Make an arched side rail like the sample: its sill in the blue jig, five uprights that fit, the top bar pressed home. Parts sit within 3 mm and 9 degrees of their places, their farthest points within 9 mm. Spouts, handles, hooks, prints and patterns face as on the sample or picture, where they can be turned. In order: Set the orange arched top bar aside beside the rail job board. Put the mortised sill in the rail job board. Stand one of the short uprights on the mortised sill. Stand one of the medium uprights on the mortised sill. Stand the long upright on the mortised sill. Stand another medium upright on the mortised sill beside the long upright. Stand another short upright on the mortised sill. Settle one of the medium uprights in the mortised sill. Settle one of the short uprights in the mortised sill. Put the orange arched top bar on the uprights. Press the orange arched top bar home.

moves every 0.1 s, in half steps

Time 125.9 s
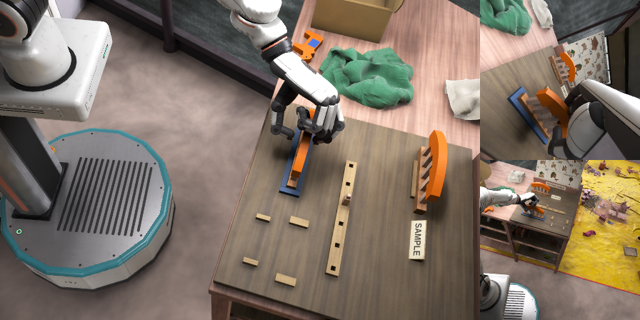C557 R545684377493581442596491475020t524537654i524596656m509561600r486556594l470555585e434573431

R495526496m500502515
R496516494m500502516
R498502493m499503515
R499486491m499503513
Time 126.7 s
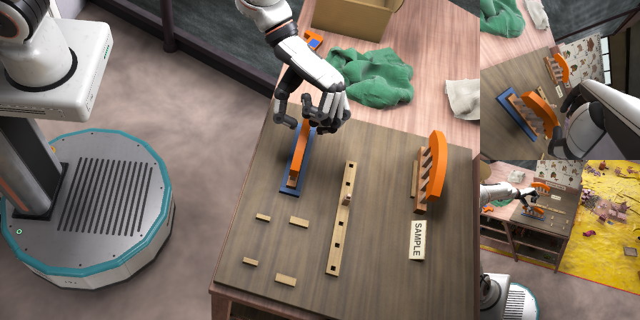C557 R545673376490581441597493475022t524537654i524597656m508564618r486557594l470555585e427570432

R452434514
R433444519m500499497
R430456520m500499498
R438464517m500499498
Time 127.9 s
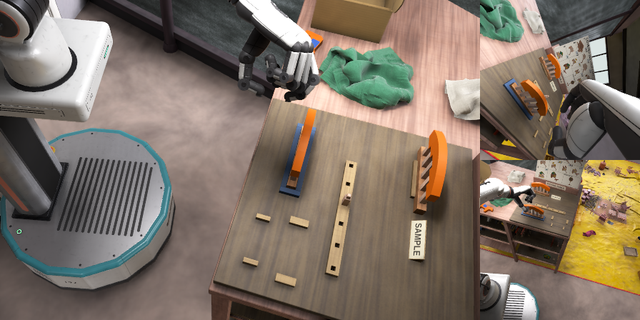C557 R526655382490580441597493475021t524537654i524596656m509562606r486557594l470555585e405562436

R515516495
R532532489
R549544484500498500500
R558554482
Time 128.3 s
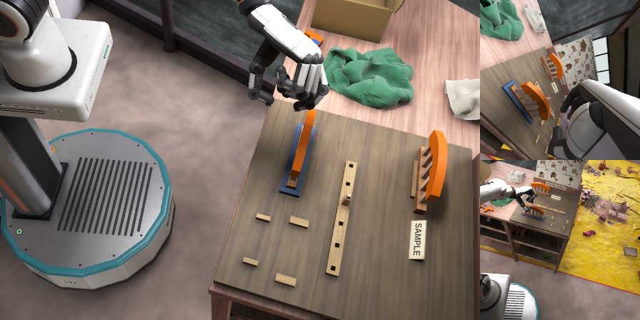C557 R533662380490581442597494475021t524537654i524596656m509562606r486557594l470555585e414564435

R560554482
R548548486
R534540489
R519532494
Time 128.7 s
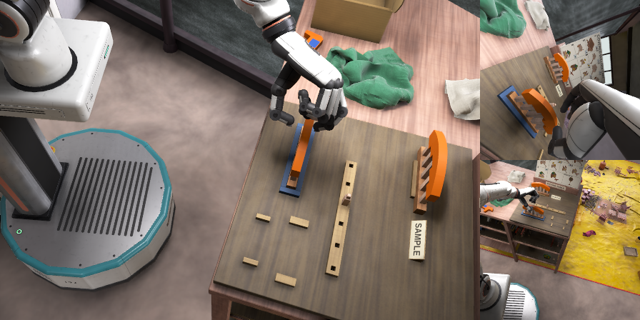C557 R544673377489581442597495475021t524537654i524596656m509562606r486557594l470555585e428570432

R510528497
R503524499
R498526499500498500500
R498526499
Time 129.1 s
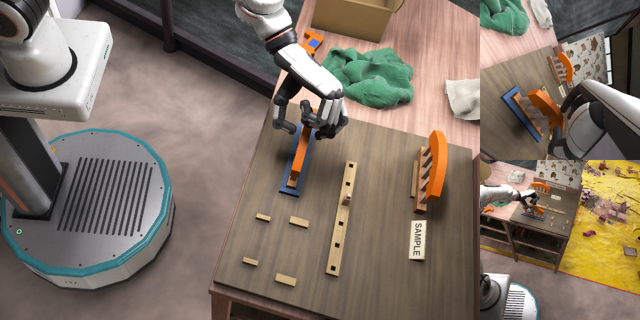C557 R545679376490581442597495476021t524537654i524596656m509562606r486557594l470555585e431572432

R498524499
R496520500
R496518500
R496518500
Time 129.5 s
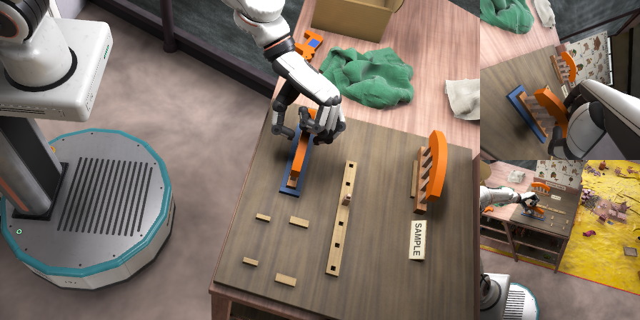C557 R545683376491581442597494476021t524537654i524596656m509562605r486557594l470555585e433573431

R495524502
R492530503
R492538503
R490544503
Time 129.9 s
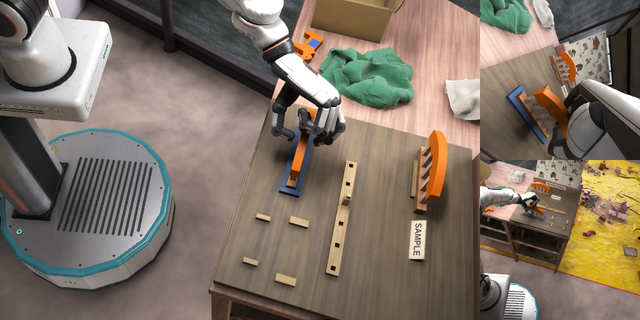C557 R546683376492581442597492476021t524537654i524596656m509563601r486557594l470555585e434573431

R490548505
hold
hold
R490538505m501499507
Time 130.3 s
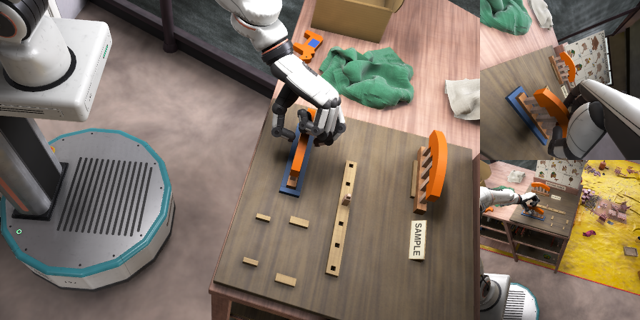C557 R546684376493582443597491476021t524537654i524596656m509563600r486557594l470555585e434573431

R492526503m501499508
R495510502m500499508
R497492501m500499509
R497470501m500499509
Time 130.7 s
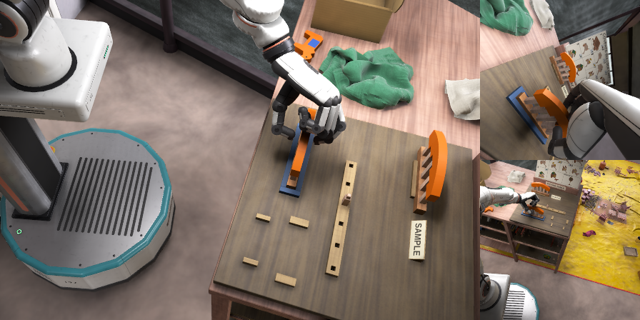C557 R546683376491582443597493476021t524537654i524596656m509562605r486557594l470555585e433573431

R496444499m500499506
R491424501m499500498
R481418506m499501494
R456426513
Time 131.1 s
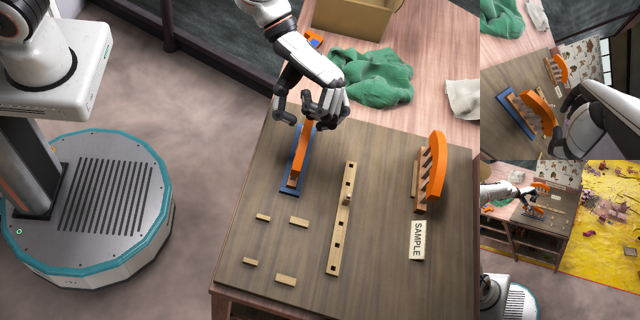C557 R544671376491581442597494476020t524537654i524596656m509561610r486557594l470555585e425569433

R435438518
R428450520
R435462518
R452474514
